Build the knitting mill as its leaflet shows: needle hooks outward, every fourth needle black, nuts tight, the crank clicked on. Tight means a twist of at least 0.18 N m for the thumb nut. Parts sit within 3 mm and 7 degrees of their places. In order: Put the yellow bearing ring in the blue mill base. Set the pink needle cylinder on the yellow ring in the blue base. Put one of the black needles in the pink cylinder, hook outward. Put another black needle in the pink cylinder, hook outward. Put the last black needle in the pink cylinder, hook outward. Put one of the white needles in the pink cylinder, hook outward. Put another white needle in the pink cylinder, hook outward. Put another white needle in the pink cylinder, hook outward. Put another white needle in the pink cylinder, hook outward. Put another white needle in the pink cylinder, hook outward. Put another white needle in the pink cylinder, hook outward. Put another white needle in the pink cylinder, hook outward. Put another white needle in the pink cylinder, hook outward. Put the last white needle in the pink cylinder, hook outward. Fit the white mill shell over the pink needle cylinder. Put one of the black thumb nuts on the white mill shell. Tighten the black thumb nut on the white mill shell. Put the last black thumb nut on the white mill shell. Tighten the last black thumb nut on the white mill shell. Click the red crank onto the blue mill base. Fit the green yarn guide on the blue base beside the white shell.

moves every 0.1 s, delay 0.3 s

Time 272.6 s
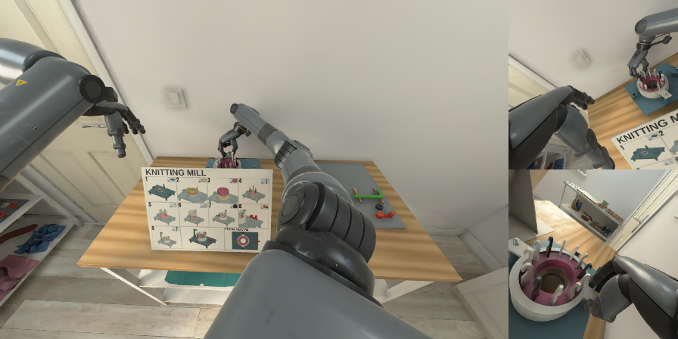C542 R470631421497600492400497498019t516527623i525563625m506563624r486543557e531578348 L418564351500600500514500401096t517513622i529394623m506393625r482393621e417546241 E442542

Rt500499500i500501500m500501500
Rt500499500i500502500m500502500
Rt500499500i500502500m500502500
Rt500496499i501506499m500505499r500499502
Rt500491500i501511499m500511500r500499505
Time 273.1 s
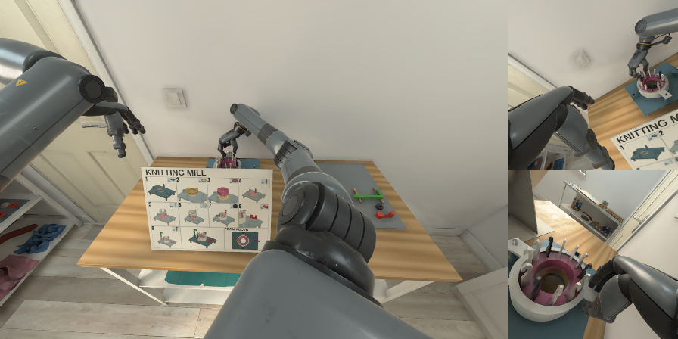C542 R470631421498600492400497498025t516524624i525566626m506566625r486543557e531578348 L418564351500600500514500401096t517513622i529394623m506393625r482393621e417546241 E442542

Rt500494500i501509499m500509500r500498506
Rt500497500i500505499m500504500r500498506
Rr500499505
Rt500501500i500499500
Rr500500502
hold
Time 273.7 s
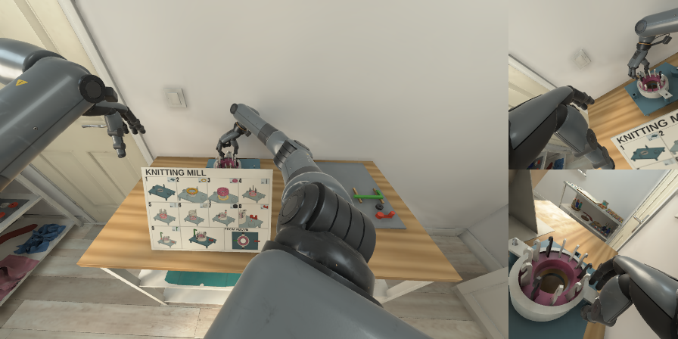C542 R470631421498600492400497498041t516518623i526576624m506575624r487540564e531578348 L418564351500600500514500401096t517513622i529394623m506393625r482393621e417546241 E442542

R501498500r500500501
R501491499
R500483499
R500475500
R500469500
R500472499
